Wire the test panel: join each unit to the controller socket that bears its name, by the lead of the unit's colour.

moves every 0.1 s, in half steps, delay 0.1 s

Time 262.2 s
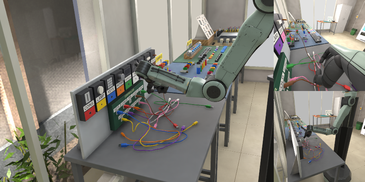C521 R518634594483586548594499535013t522534629i523579630m508553590r487548579e575603513

R567496582500532500500
R572498581500532500500
R572500578500534500500
R572502578500534500500
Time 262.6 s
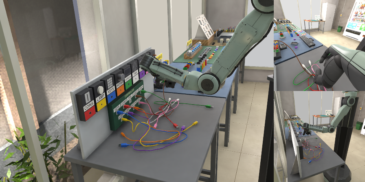C521 R532633610493586550599500514013t522534629i523579630m508553590r487548579e574600521

R568512573499532498500
R562528566499530498500
R549534553500526500500
R532530533501518502500
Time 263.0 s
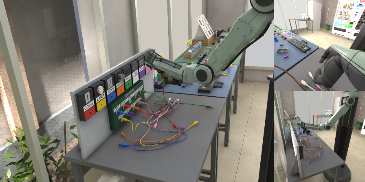C521 R548639627506587549599500487013t522534629i523579630m508553590r487548579e573592537

R517520517500510500500
R507508505
hold
R499500498
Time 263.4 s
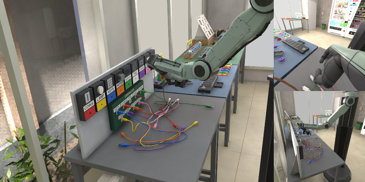C521 R551642629509587549598500483013t522534629i523579630m508553590r487548579e573590539

hold
hold
R500504500
R500514500e502516499
R502530499e502534499
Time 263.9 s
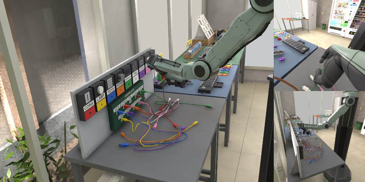C521 R551642629509587549599500483013t522534629i523579630m508553590r487548579e572591539

R502544499e502542499
R500552500e500540500
R500548500e500540500
R500540500e500540500
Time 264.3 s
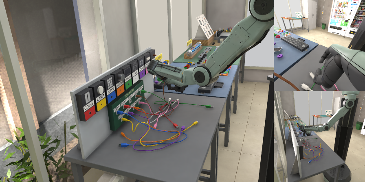C521 R551651629509587549599500483013t522534629i523579630m508553590r487548579e572598539

R500536500e500540500
R500538500e500540500
R500536500e500542500
R500526500e502540499
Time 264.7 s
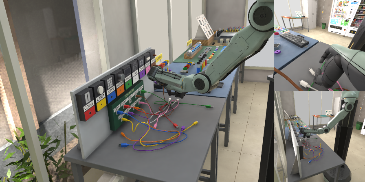C521 R551660629509587549599500483013t522534629i523579630m508553590r487548579e572607539

hold
hold
hold
hold
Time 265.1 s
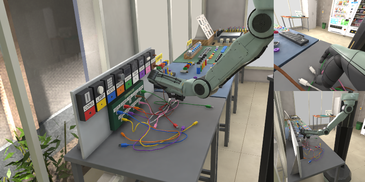C521 R551664629509587549599500483013t522534629i523579630m508553590r487548579e573612539

hold
R499502508501500504500
R500504518502500509500
R499510527503500510500
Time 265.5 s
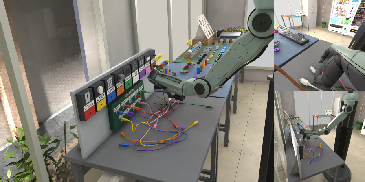C521 R551664631506587549598503483013t522534629i523579630m508553590r487548579e573612540

R500518531503500513500
R498526523503500510500
R499532511501500504500
R500530503
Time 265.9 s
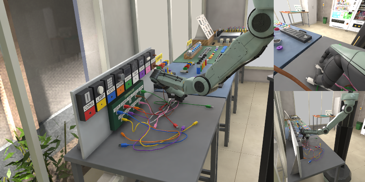C521 R550670636500586551598510483013t522534629i523579630m508553590r487548579e573610543

R500524500
R500516500
R500508500
hold
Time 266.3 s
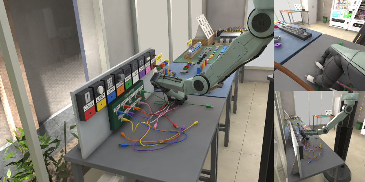C521 R550673636500586551598510483013t522534629i523579630m508553590r487548579e573609544

Rt501500500
hold
Ri500500501
hold
R502504499t500502500i500498501
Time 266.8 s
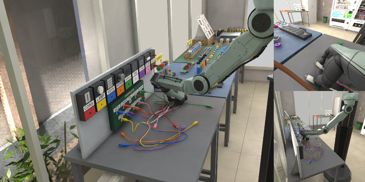C521 R550673636500586551598510483013t523534629i523579630m508553590r487548579e573609544

Rt500505500i501495500
R504504499
Ri500495500
Ri500496501
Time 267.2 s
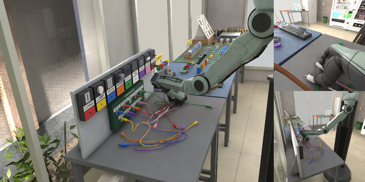C521 R551673636500586551598510483006t523538629i524574630m508553590r486548579e573610543

R500502500t499501500i500496501
Rt500499500i501495500
Rt500502498i501496498
Rt501512494i502489494m500500497r500501497
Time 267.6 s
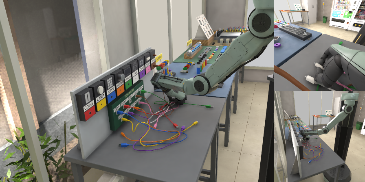C521 R551673636500586551598510483004t522538629i525569631m508553590r486548579e573610543

Rt502520490i503483489m500499496r500500496
Rt503521490i504482489m500500496
Rm500500496r500500497
Ri504480488m500500496r500500497
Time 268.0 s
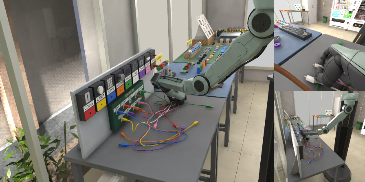C521 R551674636500586551598510483000t522541628i525568630m508552586r486548576e573610543

Rt503521489m500500496r500500497
Rm500500496r500501497
Ri504479487m500500496r500501497
hold
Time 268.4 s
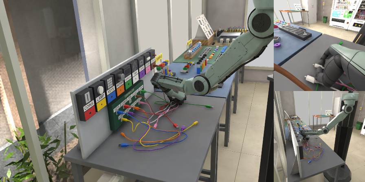C521 R551673636500586551598510483000t522542628i524568631m508552580r486549572e573610543

R502500499t503522488m500501497r500501497
R502494499
R504482499500498500500i504478486m500501498r500501498
R512466498501492502500t503519490i503481488m500501499r500502498
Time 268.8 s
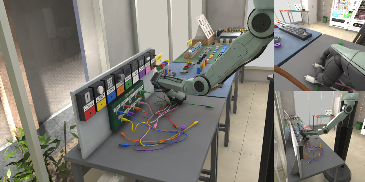C521 R551672636500586551598510483000t522542629i525567632m508553576r486550568e574611542

R516456492501486502500t502515493i502485491m500501498
R519450485500482500500t502513494i502487492
R515450480502476499500t502515493i500485491
R506452472502470499500t504517491i501483489m500500501
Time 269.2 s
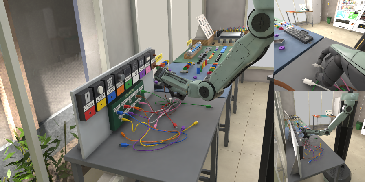C521 R554662634493586550599511495001t521541630i525567632m508554574r486552567e581619534

R494452464500466500500t504520489i503481488
R485452460500464500500t504522487i502480486r500500501
R480452457502464499500t506525485i505478484
R473448458502466496500i505478485
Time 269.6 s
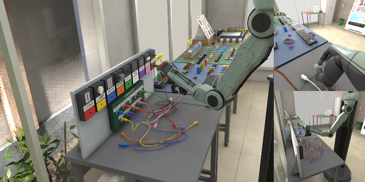C521 R552652626480586547597511521001t520541631i524567632m508554575r486552567e588626524

R463444458501468494500
R448446455501468492500
R435454450502470490500
R424472446502472490500
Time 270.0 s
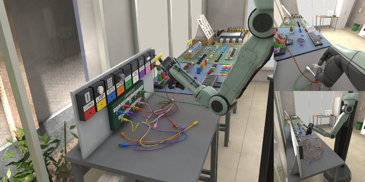C521 R542640615474587542589505544001t520541631i524567632m508554575r486552567e586627519

R418486441502472490500
R415494435504470489500
R417498431505470491500
R425502427505472491500t505523486i505480487
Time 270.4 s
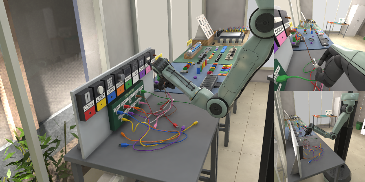C521 R523637601472588539578497563001t520541631i524567632m508554575r486552567e582627513

R427506428505472491500t504519489i503484490r500500499
R424510436506470492500
R418514448505470493500t503514492i502488493m500500499
R419526461505474493500t502515491i501486491
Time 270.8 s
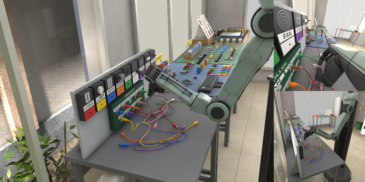C521 R506638586471588537561488578000t522541630i527567632m508554575r486552567e579627507

R424534474506476495500t502517490i501484490m500499500
R439532488505482496500t504519489i503482489m500500501r500500501
R454526501502490499500t504522487i503481487
R471514506t504524485i503479485
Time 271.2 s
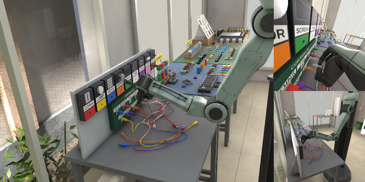C521 R492644581470588536549482586000t521541630i526567632m508554575r486552567e576626505

R485506507i505478485
R494500505t505523486i504480486
R498500501t504518489i503483489m500500499r500500499
Rt504514492i503487493m500500498r500500498
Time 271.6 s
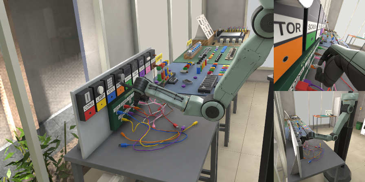C521 R488646583469588535547482586001t520541630i525567632m508554575r486552567e573625506

Rt503513492i502488493m500500499r500500499
Rt502513493
Rm500500501r500500501
hold
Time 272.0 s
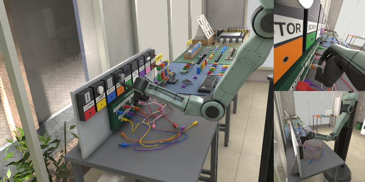C521 R488646583469588535547482586001t520541630i524567632m508554574r486552566e573625506

R500500500502502499500
R495500504503504497500
R489502506503506497500
R485502507505508496500
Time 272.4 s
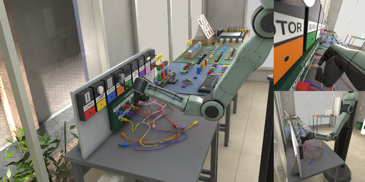C521 R487647583470588537549481585001t520541630i524567632m508554575r486552567e571624507

R485500507505506496500
R487500506
R491500505
R494500502
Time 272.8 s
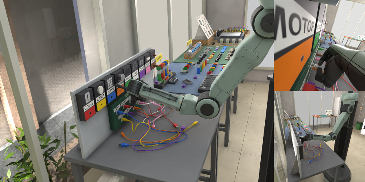C521 R484647585473588540551478583001t520541630i524567632m508554575r486552567e567622507

Rt504515492m500500501
Rt504517491i503485491
Rt505519490i504483490
Rt504521488i503482487
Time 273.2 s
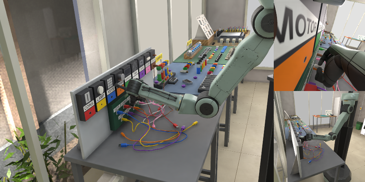C521 R484647585473588540551478583000t520541630i526567633m508554576r486552567e567621508

Rt505522487i503480486
Rt506519490i504483489m500500499
R498498501503500503500
R500498500504500507500t505517491i503485490
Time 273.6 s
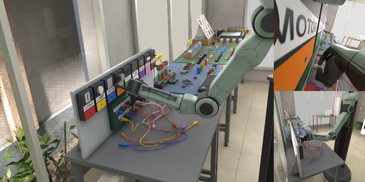C521 R484647585473587540551478583001t519541630i524567633m508554575r486552567e567622507

R500496500502498509500t505514492i503487492
R500496500502498509500t505517491i503485490
R499494498t505519489i504483488
R499494498t505520488i502481487
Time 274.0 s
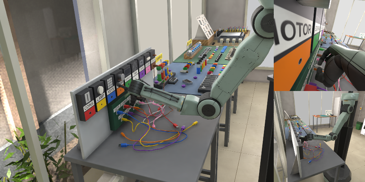C521 R484646585468585541552479583000t520541630i527567633m508554575r486552567e569623507

R498496501t505521488i502480486
Rt505518490i504483489
R500498500t505513493i503487492m500500499r500500499
Ri503488493
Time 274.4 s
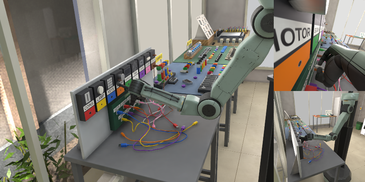C521 R483645585467585542552479583001t520541630i524567632m508554575r486552567e569623507

R500498500501500502500t504513493m500500501r500499500
Rt503515493i501485491r500500501
Rt504517491i501483489r500500501
Rt504519489i501481487
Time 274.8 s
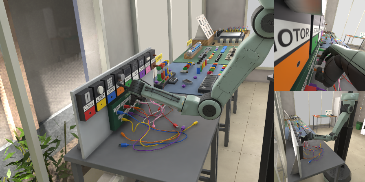C521 R484645585467584542552479583000t521542629i527567633m508554575r486552567e570623507

R500500500t505521488i503479485
R503502497t505518490i503482488m500500499
R505502496t504514493i502486491r500501499
R505500496t505513494i503488493r500500499
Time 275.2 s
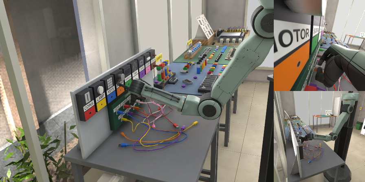C521 R484645585467584542552479583001t520541630i524567633m508554575r486552567e570623506

R503500497
Rr500499501
hold
hold
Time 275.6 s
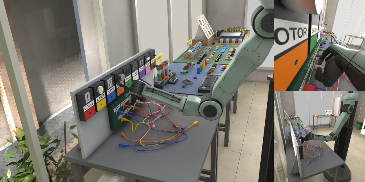C521 R484645584467584542552479583000t522542630i527567633m508554575r486552567e571624506

R498500501497498497500
R498500501495498494500
R495500504496498495500
R493500504
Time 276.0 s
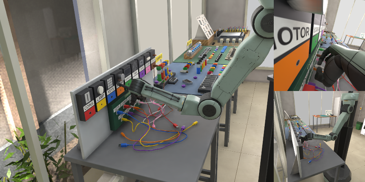C521 R484646585469586540550479584000t522542630i527567633m508554575r486552567e569623507

R493500504
R494498502t503513493i500486491m500500501
R494498502t504515492i501484490
R496500501i502485490
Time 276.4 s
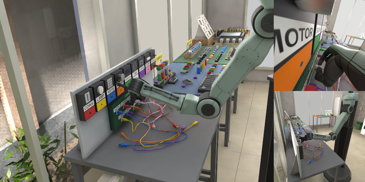C521 R483645585469586540550479584001t521541630i524567632m508554575r486552567e569622507

Rt503514493i503487492
Rt503516492i503485490
Rt503518491i501483489
Rt504518490
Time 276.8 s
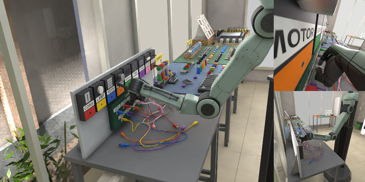C521 R483646585469586540550479584001t521541631i524567632m508554576r486552567e568622507

Rt505519489
R502500499t505521488i504482488
R505500496t505523486i504480486
R507502496t505520488i504483489m500500499
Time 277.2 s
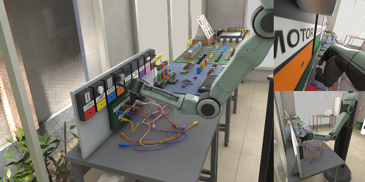C521 R483645585469586540550480584001t521541631i525567632m508554576r486552567e568622507

R509502498t504515491i502487492r500501499
R507502499t504513493i502489494
hold
hold
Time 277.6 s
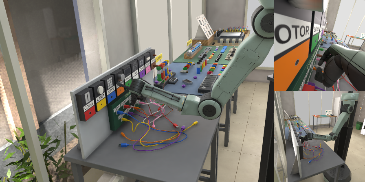C521 R484646585469586540550480584001t521540631i525567632m508554575r486552566e570623507

hold
R507500496
R518498493
R530496489500502500500
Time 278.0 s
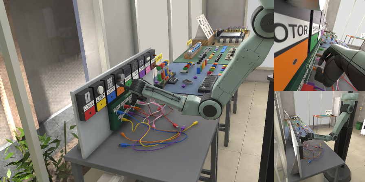C521 R486646584469586540550480584001t522540631i525567632m508554575r486553566e571624507

R541488487500506500500
R555476494498514501500t501514492m500500501r500499501
R566462505497522503500t502515492i502488493
R579464520495532504500t503517490i502486491
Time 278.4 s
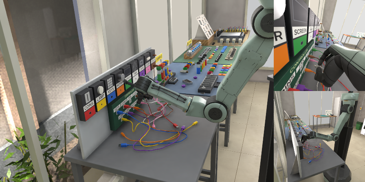C521 R498641583471586541558481579001t521541630i526567632m508554575r486552567e577627505

R588472531494538505500t503519489i501484490
R594484542495538504500t503520488i501482488
R595496546495538504500t504522487i502480487
R596508548497540505500t504524485i503478485
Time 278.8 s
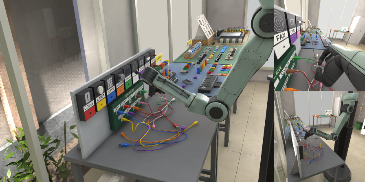C521 R516637590479587545576486563000t521541630i526567632m508554576r486552567e579627508

R595516546497540505500
R592526543498540504500
R593536540499540506500
R591544539499540506500
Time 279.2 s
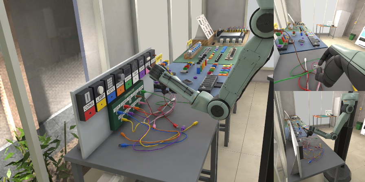C521 R540643601489587548594493535000t520541630i524567632m508554576r486552567e585628513

R587548537499538506500
R575560531499538506500
R560574526499538506500
R542580517501534504500
